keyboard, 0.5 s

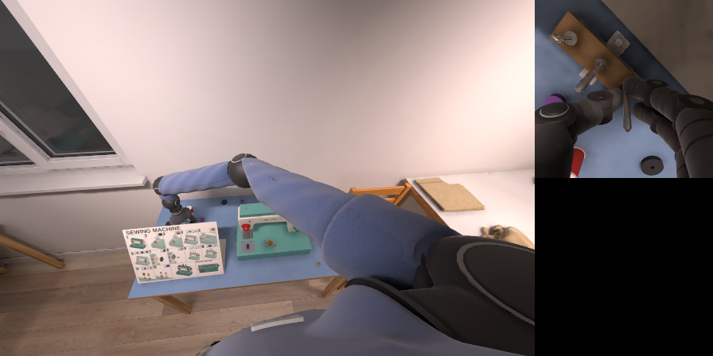R -459 946 521, 0 100 0, -69 0 -72, 2, tips 0 -10 176, 15 8 176, -15 21 178. Base. Head -20 45. Camera 1745, 0 71 70, 100 0 0

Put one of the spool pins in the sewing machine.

> r13 s1 x1
